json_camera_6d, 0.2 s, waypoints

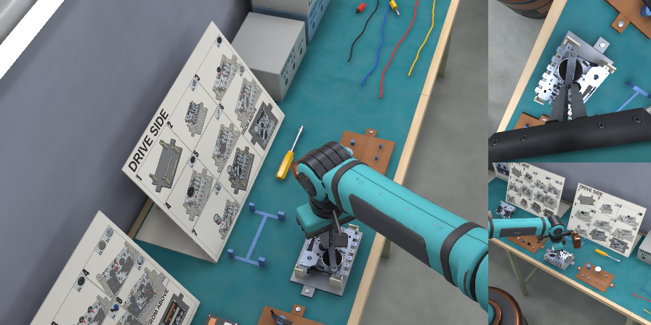R 166 152 1347, 10 61 79, -91 37 -17, 7. Camera 2014, -10 -61 -79
{"arm": {"position": [0.166, 0.152, 1.347], "rotation": [0.396, 0.699, -0.595, -0.912, 0.374, -0.168], "gripper": 0.007}}

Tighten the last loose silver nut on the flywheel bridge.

{"arm": {"position": [0.170, 0.150, 1.346], "rotation": [-0.224, 0.783, -0.580, -0.969, -0.115, 0.219], "gripper": 0.004}}
